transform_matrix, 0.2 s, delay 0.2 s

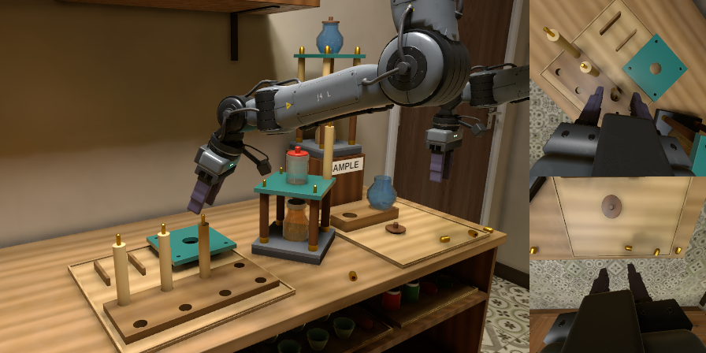R 240 -210 1001, 0 0 -100, 18 -98 0, 36. L 377 396 998, 33 27 -91, 63 -78 0, 50. Base. Camera -410 743 1292, 81 -52 -27, -54 -84 1
right matrix: 0.985 0.175 0.002 0.240 0.175 -0.985 -0.003 -0.210 0.002 0.003 -1.000 1.001; gripper: 0.036
left matrix: 0.704 0.630 0.330 0.377 0.571 -0.777 0.265 0.396 0.423 0.002 -0.906 0.998; gripper: 0.050
base: 0.000 0.000 0.000

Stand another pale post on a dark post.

left matrix: 0.708 0.623 0.332 0.377 0.565 -0.782 0.263 0.396 0.423 0.001 -0.906 0.952
